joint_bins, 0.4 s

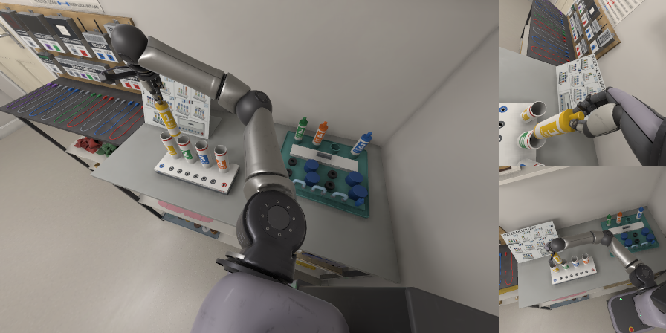R joints 102 72 103 85 -120 -94 52, 518 -446 351, -1 1 -100, 68 -73 -1, 8, tips 13 28 104, 20 49 106, 5 49 106, -8 36 47. Torso joints 765. Base. Head -71 54. Camera 74 -72 668, 19 -55 -82, -95 -32 0

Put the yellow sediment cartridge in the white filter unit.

118 101 130 86 122 146 116 0 128 128 128 128 128 128 128 128 128 128 128 128 128 128 128 128 128 128
